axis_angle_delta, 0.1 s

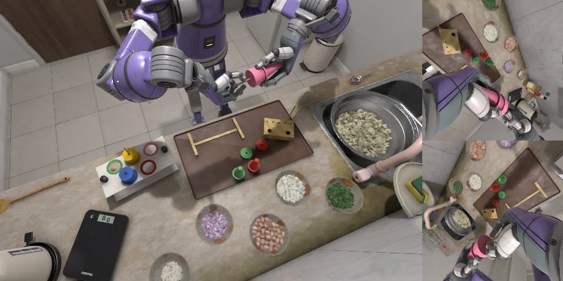R 467 -50 398, -19 97 -11, 19 -8 -98, 4, tips 18 33 117, 18 62 122, 6 42 90, -10 42 58. L 460 7 400, 16 -98 -10, -32 -14 94, 32, tips 15 -22 124, 23 -68 125, 5 -69 125, -10 -43 56. Base. Camera 814 -256 855, -42 13 -90, 34 94 -2

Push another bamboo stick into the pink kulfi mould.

right position: -0.1 0.2 0.0; rotation: -0.80 0.41 0.45 0.1; gripper: 9.2; thumb: -0.2 -4.3 0.6; index: 0.5 3.8 0.4; middle: -0.1 6.1 3.5; ring: 0.0 -0.3 0.7
left position: 0.1 -0.2 0.0; rotation: -0.30 -0.49 0.82 0.1; gripper: 1.7; thumb: 0.5 -4.1 -1.6; index: -0.2 2.0 -0.7; middle: 0.0 2.0 -0.8
base: 0.0 0.0 0.0
